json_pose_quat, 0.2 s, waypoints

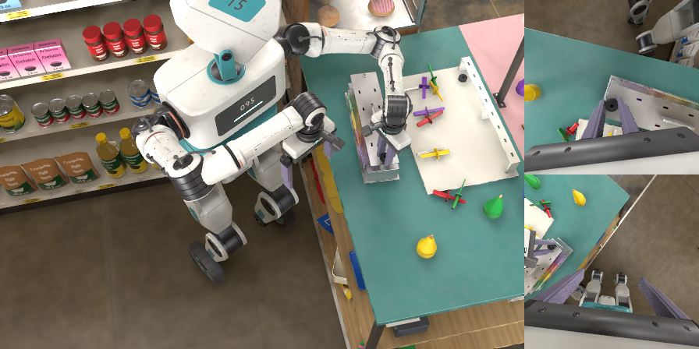R 372 14 367, 0 0 -100, 0 -100 0, 128. L 393 313 123, 0 0 -100, -99 14 0, 27. Base. Camera 964 -540 1728, -42 29 -86, 64 76 -6
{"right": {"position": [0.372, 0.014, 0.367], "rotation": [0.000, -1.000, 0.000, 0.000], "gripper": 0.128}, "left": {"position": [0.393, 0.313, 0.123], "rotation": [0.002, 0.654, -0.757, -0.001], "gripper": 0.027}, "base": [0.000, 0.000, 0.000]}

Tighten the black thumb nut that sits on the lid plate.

{"right": {"position": [0.373, 0.014, 0.367]}, "left": {"position": [0.396, 0.313, 0.123], "rotation": [0.000, 0.451, -0.892, 0.002], "gripper": 0.022}}
